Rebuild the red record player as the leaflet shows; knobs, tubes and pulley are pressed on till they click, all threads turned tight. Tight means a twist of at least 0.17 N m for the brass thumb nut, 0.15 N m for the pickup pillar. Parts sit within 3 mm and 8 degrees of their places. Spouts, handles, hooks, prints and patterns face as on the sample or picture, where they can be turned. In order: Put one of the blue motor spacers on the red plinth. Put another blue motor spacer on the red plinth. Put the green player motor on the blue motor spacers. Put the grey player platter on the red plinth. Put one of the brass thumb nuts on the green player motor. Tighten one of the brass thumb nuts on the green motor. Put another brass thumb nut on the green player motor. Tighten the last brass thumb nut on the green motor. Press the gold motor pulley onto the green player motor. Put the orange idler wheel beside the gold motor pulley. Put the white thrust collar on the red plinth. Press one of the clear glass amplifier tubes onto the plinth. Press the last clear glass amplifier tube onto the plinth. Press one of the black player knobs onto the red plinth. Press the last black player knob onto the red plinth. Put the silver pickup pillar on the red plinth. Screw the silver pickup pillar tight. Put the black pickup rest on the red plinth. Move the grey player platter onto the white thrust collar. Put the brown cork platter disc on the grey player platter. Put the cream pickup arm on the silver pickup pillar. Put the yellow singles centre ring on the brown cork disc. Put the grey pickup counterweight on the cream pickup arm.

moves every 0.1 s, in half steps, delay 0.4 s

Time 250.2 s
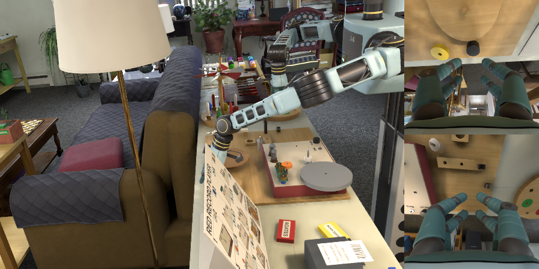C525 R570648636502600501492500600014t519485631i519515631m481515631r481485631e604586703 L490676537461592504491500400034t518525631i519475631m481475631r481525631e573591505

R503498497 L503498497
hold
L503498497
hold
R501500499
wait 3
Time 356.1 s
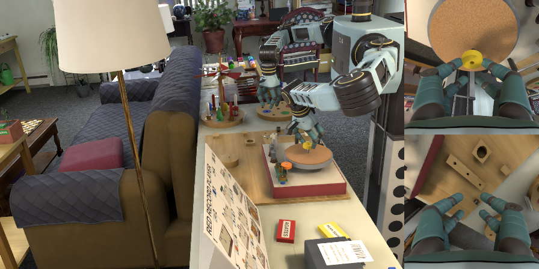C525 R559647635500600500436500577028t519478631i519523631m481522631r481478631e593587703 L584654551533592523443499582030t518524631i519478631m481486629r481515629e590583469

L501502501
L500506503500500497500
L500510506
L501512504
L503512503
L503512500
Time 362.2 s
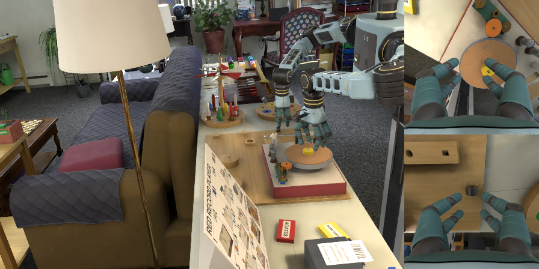C525 R575678652500600500500500600032t519476631i519524631m481524631r481476631e622594705 L581648535500600500443500582044t518530631i519470631m481470631r481530631e613578467

R503512500
R503522500
R504530501
R503526500
R503522500
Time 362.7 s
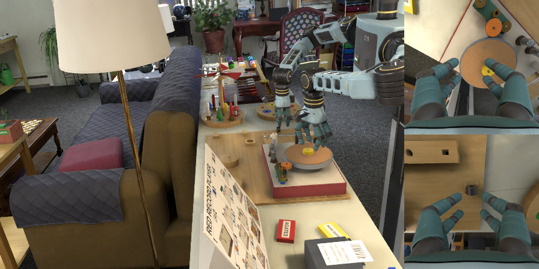C525 R576677652500600500500500600032t519476631i519524631m481524631r481476631e622594705 L581648535500600500443500582044t518530631i519470631m481470631r481530631e613578467

R503520500
R503518500
R501516501t500505500i500494500m500494500r500506500
R501512499t500502500i500498499m500498499r500502499
Rt500504499i500493498m500493498r500508498
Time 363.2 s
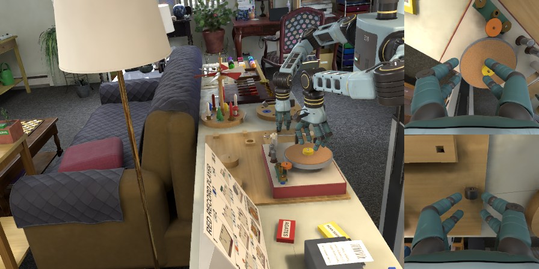C525 R576683652500600500500500600032t519476631i519524631m481524631r481476631e622596704 L581648535500600500443500582044t518530631i519470631m481470631r481530631e613578467

R501504499t500504500i500495500m500495500r500505500
Ri500497501m500497501
Rt500498501i500503501m500497501r500503501
Rm500496500r500504500
Rt500503499i500495499m500496499r500503499
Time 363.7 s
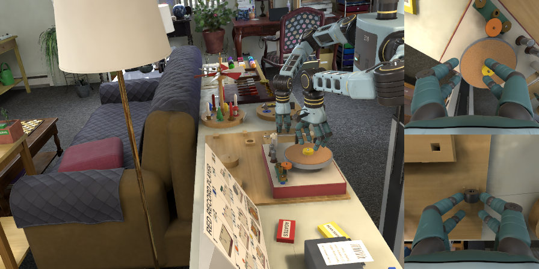C525 R576685652500600500500500600025t519479631i519521630m481520630r481480630e621597704 L581648535500600500443500582044t518530631i519470631m481470631r481530631e613578467

Rt500508498i500488497m500492497r500507497
Rt500508498m500493497r500507497
Rt500507498i500490497m500494498r500506498
R500492497500504500500i500490497
R496478490500514500500
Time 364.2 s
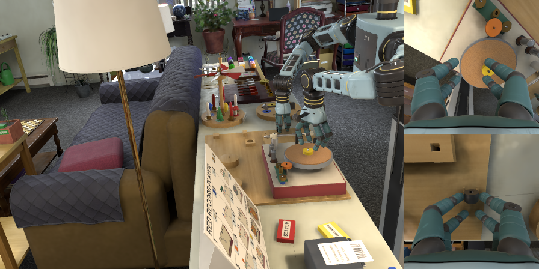C525 R576686652500600500500500600025t519480631i519521631m481515631r481486631e621597704 L581648535500600500443500582044t518530631i519470631m481470631r481530631e613578467

R487466476500534500500 L509502508500504500500t500495500i500505500m500505500r500495500
R475460457500560500500 L520506525500508500500
R465458441500582500500 L538514553500518500500t500495500i500505500r500495500
R459458430500596500500 L558520581500528500500t500494500i500505500m500505500r500495500
R456458427500602500500 L576528606500538500500i500505500m500505500r500495500
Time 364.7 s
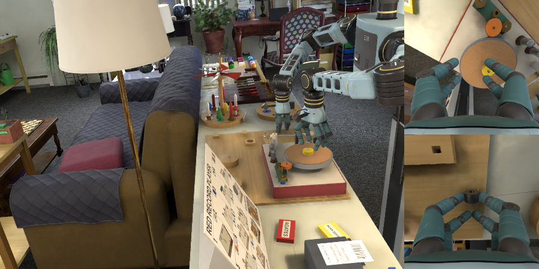C525 R576685651500600500502500600020t519482631i519518631m481508628r481493628e621597704 L581648535500600500443500582044t518530631i519470631m481470631r481530631e613578467

R456460427500604500500 L586530621500542500500t500499500i500502500m500501500r500498500
R458460426500606500500 L590534626501544499500t500495498i500507498m500507498r500492498e399526617
R458462426501606501500e444516446 L589538624503542500500t500499500i500501500m500502500r500499500
R458462426501604501500 L584544617503542500500
R456462424500604503500 L580550607503538500500m500499501
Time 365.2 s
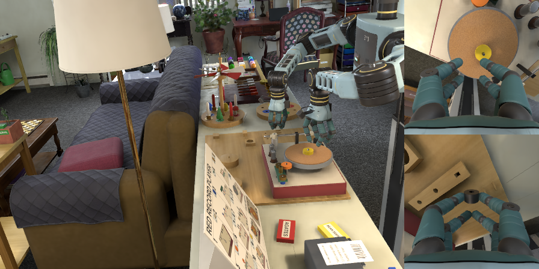C525 R568676639500600500559500581020t519482631i519518631m481508628r481493628e613600698 L590651549500600499458501591027t518521631i519478631m481478631r481522631e604580474

R458462426499604501500 L571556596501534499500
R458462426499606501500 L562564585501528499500
R458462426500604500500 L551570568503524500500
R458464426501604501500 L539576552503518500500
R458466426501602501500 L526574533501512501500
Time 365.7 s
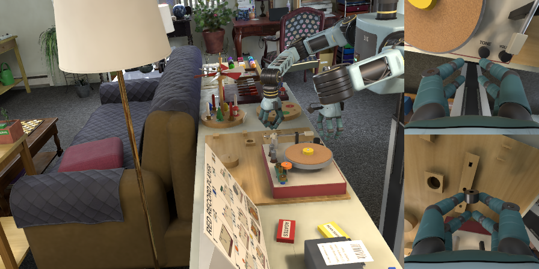C525 R560669625500600500596500527020t519482631i519518631m481508628r481493628e603604688 L605659571500600499483501599024t518520631i519480631m481480631r481520631e585587500

R459468427501598501500 L517568519501508501500
R462468430499596501500 L509550508
R463470434499592501500 L504530504
R465474438499588501500 L503512500
R468478441501582501500
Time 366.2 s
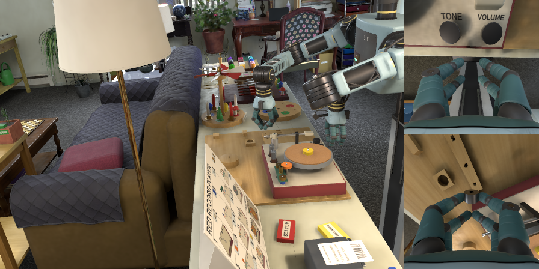C525 R550661609500600501586500449020t519482631i519518631m481508628r481493628e594606673 L615675585500600499500501600025t518520631i519479631m481479631r481521631e583598519

R468482444501578501500
R471488447500574503500
R475500454499564501500
R479516464499554501500
R488532475499538501500
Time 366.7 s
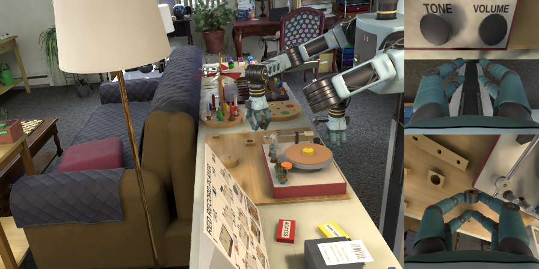C525 R542656596500600500540500408020t519482631i519518631m481508628r481493628e588606658 L616680586500600500501500600025t518520631i519479631m481479631r481521631e584601521

R494546486
R500542494
R501528499
hold
hold
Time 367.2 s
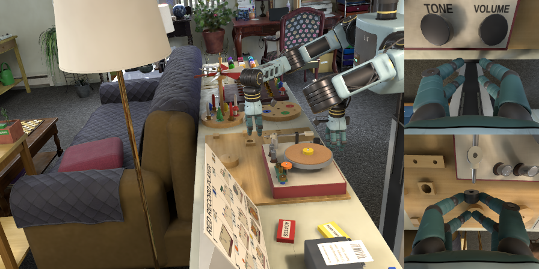C525 R537658588501600500503500400020t519482631i519518631m481508628r481493628e586606647 L616680586500600500501500600025t518520631i519479631m481479631r481521631e584601521

hold
hold
hold
hold
hold
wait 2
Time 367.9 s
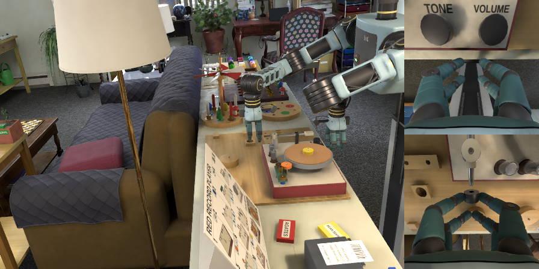C525 R537663588500600500499500400020t519482631i519518631m481508628r481493628e587608646 L616680586500600500501500600025t518520631i519479631m481479631r481521631e584601521

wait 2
R504498501501500499500t500509497i500484494m500495497r500505497 L499500501
R510498501t500510497i500483494m500493497r500507497 L494500500
R513496501t500511497i500482493m500493497r500507497 L490500502
R516498501 L486500500
R516498501500502497500 L486500500
R517498500t500511496 L486500500
R517498500 L489500500
R517498500500500500500
R514500500
hold
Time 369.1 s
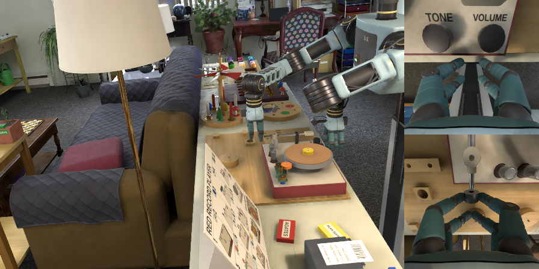C525 R538663588501600500499500400019t519483631i519518631m481506628r481494628e587608647 L614680586500600500501500600025t518520631i519479631m481479631r481521631e584601520

hold
hold
R511498500t500514495i500478490m500490495r500511495
R517498500t500523489i500465480m500477485r500523485
R520498500t500530483i500456469m500469475r500531475
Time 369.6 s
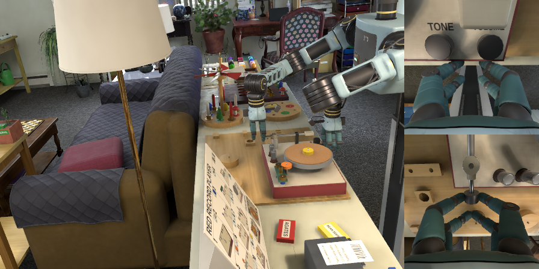C525 R541663588501600500499500400019t518483631i519518631m481506628r481494628e588609648 L612680586500600500501500600025t518520631i519479631m481479631r481521631e584600520

R523498500i500456468m500469475r500531475
R523498500t501530483i500455467m500469475r500531475
R523498500t501529484
R523498500
R523498500
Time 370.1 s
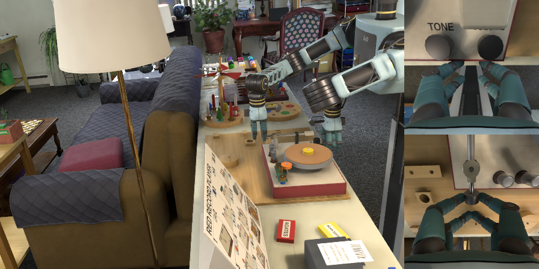C525 R542663588501600500499500400017t518484630i519517631m481505627r481495627e588609649 L612680586500600500501500600025t518520631i519479631m481479631r481521631e584600520

R523498500
R523498500
hold
hold
L506498500500500500500
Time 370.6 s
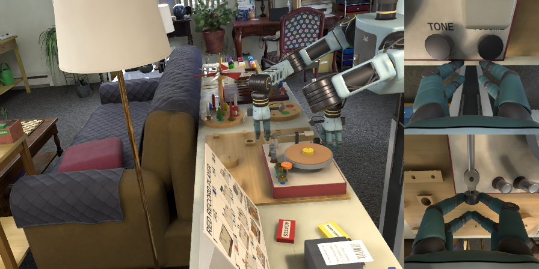C525 R545663588501600500499500400017t518484630i519518631m481505627r481496627e589610650 L612680586500600500501500600025t518520631i519479631m481479631r481521631e584600520

hold
hold
hold
R510500498
Lt501501500
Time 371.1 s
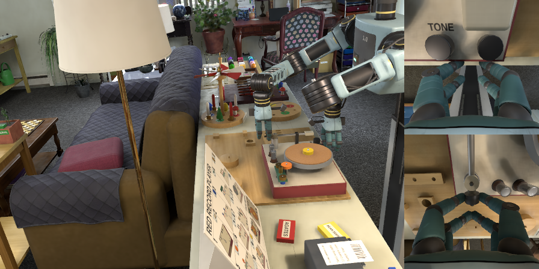C525 R546663588501600500499500400017t518484630i519518631m481505627r481496627e589611651 L612680586500600500501500600025t518520631i519479631m481479631r481521631e584600520

Li500501500
hold
L503494500
L513484501i500502500
Rt500517492i500471485m500481488r500519488 L518458501
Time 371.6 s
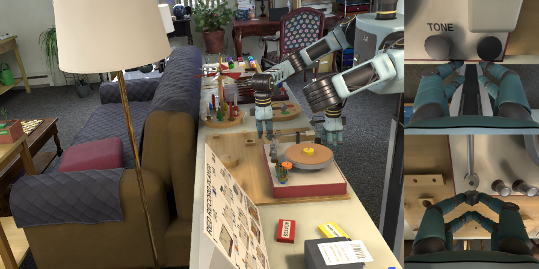C525 R547663588501600500499500400017t518484630i519517631m481505627r481496627e589611651 L613680586500600500501500600025t518520631i519479631m481479631r481521631e584600520

Rt500502499i500497499m500498499r500502499 L518414501t500501500
R496494499t500498500i500502500m500502500r500498500 L511376500i500499500
R477488498t500497500i500504500m500504500r500496500 L503352500t499500500i500499500
R448476500t500491500i500509500m500513501r500487501 L496360499t500509500i500489500m500490500r500510500
R414462500t500485501i500514500m500519503r500481503 L484390499i500490500
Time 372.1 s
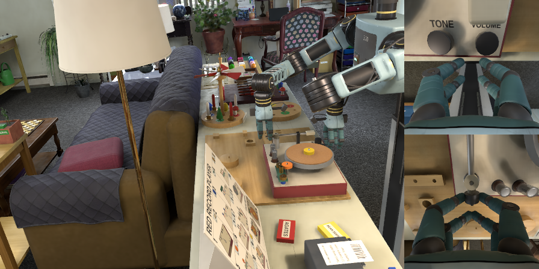C525 R547663588501600500499500400018t518484630i519518631m481505627r481495627e589611651 L614676586500600500501500600025t519521631i519480631m481479631r481521631e584600520

R401456502t500489501i500509500m500518503r500481503 L482430499
R411460500t500495500i500504500m500513502r500487502
R436470500r500492501 L494486500
R466482501t500501500
Rm500502500
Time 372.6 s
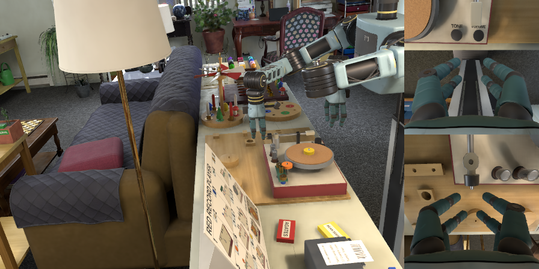C525 R538659588502600500499500400042t518471631i519529631m481520629r481481629e587608648 L614651586500600500501500600041t519529631i519472631m481472631r481528631e581588518

R499496501
hold
hold
hold
hold
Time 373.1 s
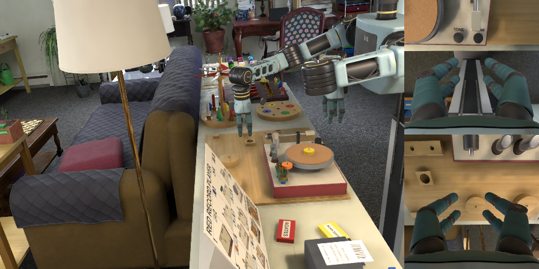C525 R527655588502600500499500400045t518469631i519531631m481529631r481470631e584600639 L612648586500600500501500600044t519530631i519470631m481470631r481530631e581586517

hold
hold
hold
hold
hold
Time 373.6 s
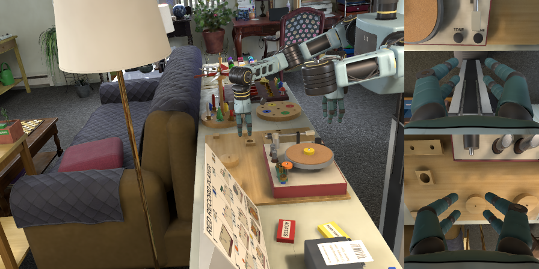C525 R527655588501600500499500400045t518469631i519531631m481530631r481470631e584600639 L612648586500600500501500600044t519530631i519470631m481469631r481530631e581586517

hold
hold
hold
hold
hold
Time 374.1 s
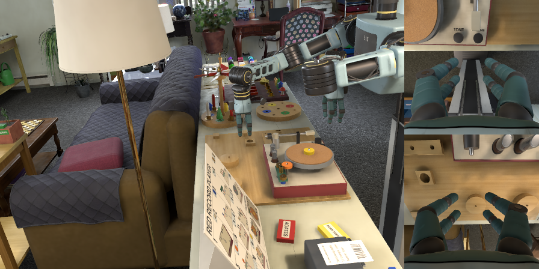C525 R527655588501600500499500400045t518469631i519531631m481530631r481470631e584600639 L612648586500600500501500600044t519530631i519470631m481469631r481530631e581586517

done
